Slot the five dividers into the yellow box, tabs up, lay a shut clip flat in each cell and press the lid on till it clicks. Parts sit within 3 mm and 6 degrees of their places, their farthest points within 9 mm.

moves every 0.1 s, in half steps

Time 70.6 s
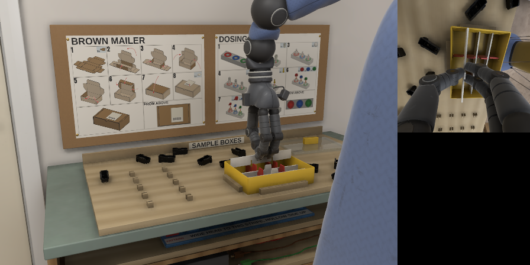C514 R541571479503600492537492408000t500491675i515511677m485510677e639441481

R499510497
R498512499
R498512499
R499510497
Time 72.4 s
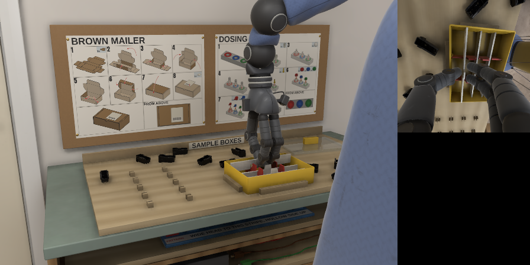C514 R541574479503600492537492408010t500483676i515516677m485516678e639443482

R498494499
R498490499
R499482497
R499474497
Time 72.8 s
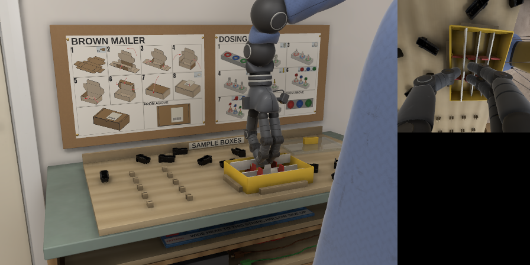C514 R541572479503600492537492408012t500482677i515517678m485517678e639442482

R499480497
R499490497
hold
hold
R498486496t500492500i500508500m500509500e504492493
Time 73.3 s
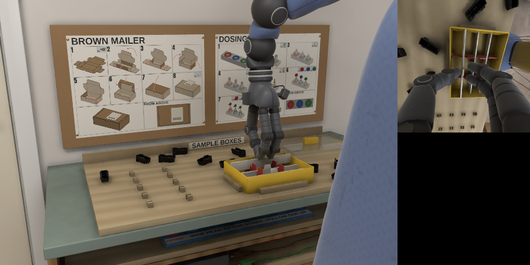C514 R541570479503600492537492408013t500482677i515517678m485517678e640441481

R500474493502500501500t500483500i500517500m500517500e507486488
R505470480t500476500i500524500m500524500e515486488
R513476468502500501500t500474500i500527500m500527500e520490491
R516486458503500502500t500474500i500527500m500527500
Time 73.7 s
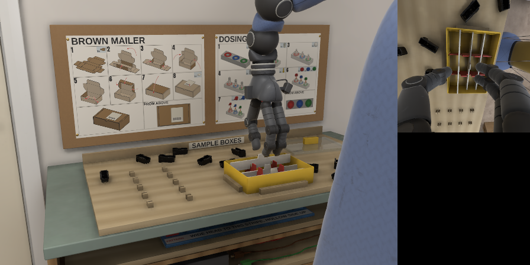C514 R542565476503600493537493408060t500458677i515540679m485540678e642438478

R518492452506500501500t500473500i500527500m500527500
R520498449508500502500t500478500i500522500m500522500
R517498449508500502500i500514499
R514500457e513494494
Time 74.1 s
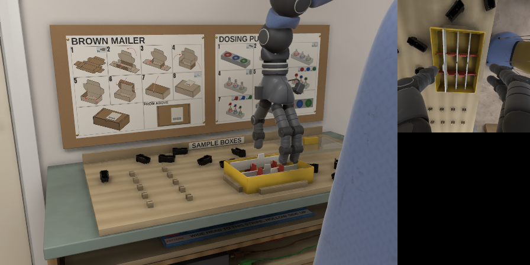C514 R546565466500600499537499407116t500429677i515568679m485568678e647436476

R513502468502500501500
R506502483
hold
hold
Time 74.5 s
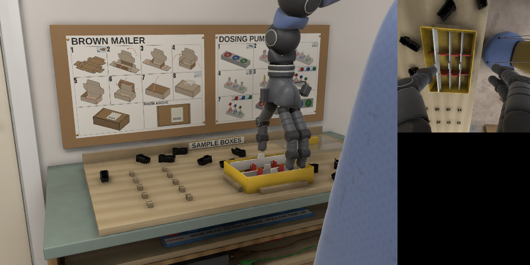C514 R548565462500600500538500407120t500428677i515571678m485570678e648435476

hold
R499498497
R498502499
R496504500
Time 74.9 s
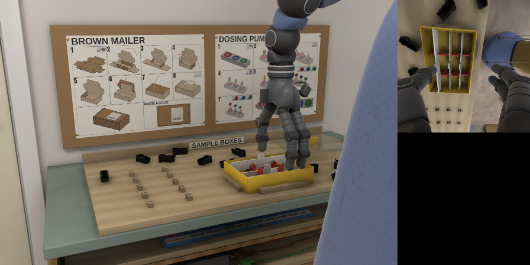C514 R548566463500600500537500407120t500428677i515571678m485570678e647436476

R496508500
R498508499
R499510497
R500508496
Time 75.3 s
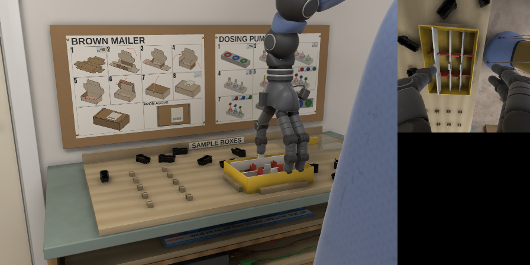C514 R548568463500600500538500407121t500427677i515571678m485570678e646437477

R500510496
R499512497t500501500
R499514497
R499514497t500502500
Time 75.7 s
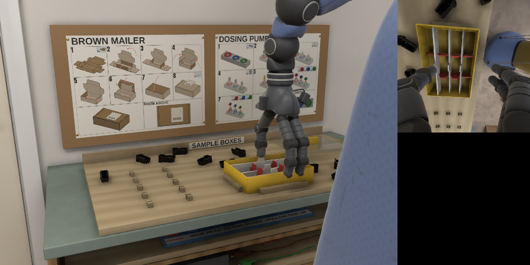C514 R548570463500600500538500407120t500427677i515571678m485570678e646438478

R499512497
R499512497
R499512497t500501500
R499512497
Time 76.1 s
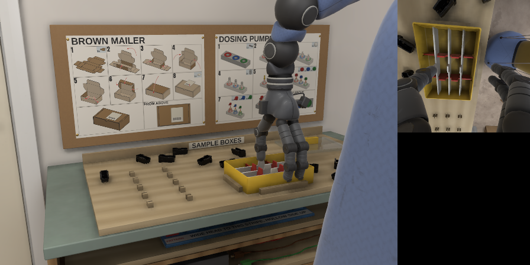C514 R547573463500600500538501407120t500428676i515571678m485570678e645439479

R499512497e495506504
R500514496
R499498497500500500500
R499496497497500498500
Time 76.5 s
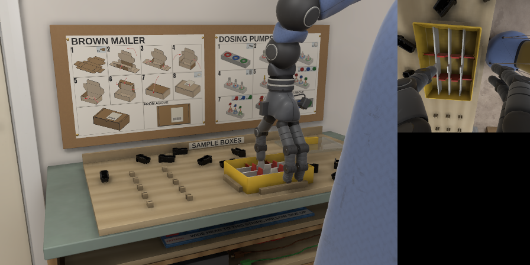C514 R547573463499600502537503407120t500428676i515571678m485570678e645439478

hold
hold
R500500496498500499500
hold
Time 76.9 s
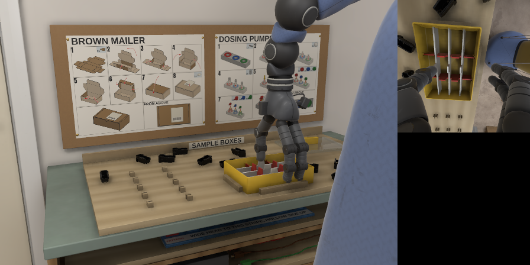C514 R547573463499600501537501407120t500428676i515571678m485570678e645439479

Rt500500501
R500490496
R500476496497500498500
R499476497
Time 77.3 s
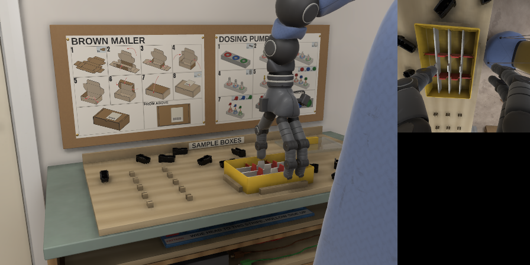C514 R548571463500600500537500407120t500428677i515571678m485570678e645438478

R499486497
R499494497
Rt500500499
hold
R499494497
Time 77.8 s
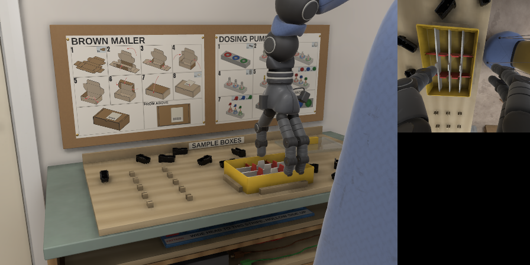C514 R548569463500600500537500407120t500428676i515571678m485570678e646438477

R499488497
R499486497502500501500
hold
hold
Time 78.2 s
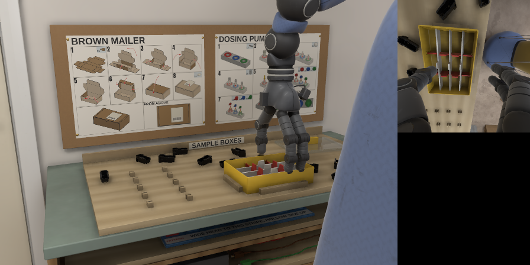C514 R548567463500600500537500407120t500428676i515571678m485570678e647437477

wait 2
Rt500496501i500503500m500504500
Rt500489502i500510501m500511501
Rt500485501i500514501m500516500
Rt500488500i500515500m500510501
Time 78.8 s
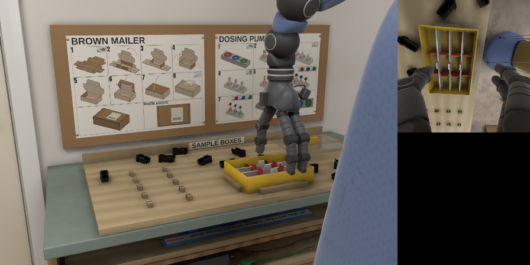C514 R548567463500600500537500407141t500417678i515581679m485581679e647437477

Ri500510499m500509499
Rt500495499
hold
hold
